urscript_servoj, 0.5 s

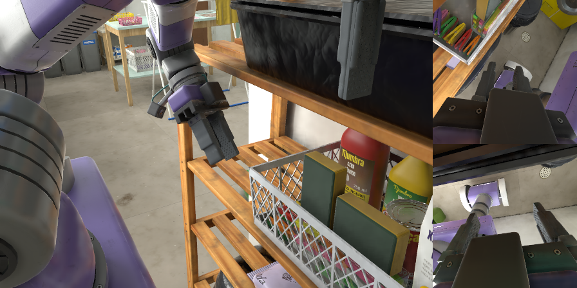R joints 15 -9 10 111 -19 76 -1, 315 -292 1222, 0 0 -100, 0 -100 0, 94. L joints -61 75 -87 138 -88 -95 42, 342 54 1021, 10 -65 -75, -88 -41 23, 32. Torso joints 298. Camera 81 -453 1313, 40 81 -43, 89 -46 -4
servoj([0.2586, -0.1491, 0.1690, 1.9406, -0.3334, 1.3290, -0.0135]) # right
rq_move(0) # right
servoj([-1.0599, 1.3015, -1.5214, 2.4050, -1.5290, -1.6642, 0.7310]) # left
rq_move(168) # left
set_torso([0.298])

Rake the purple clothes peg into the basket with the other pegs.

servoj([0.2586, -0.1487, 0.1689, 1.9417, -0.3338, 1.3273, -0.0131]) # right
servoj([-1.0750, 1.3106, -1.5717, 2.3936, -1.6355, -1.6537, 0.7492]) # left
rq_move(67) # left
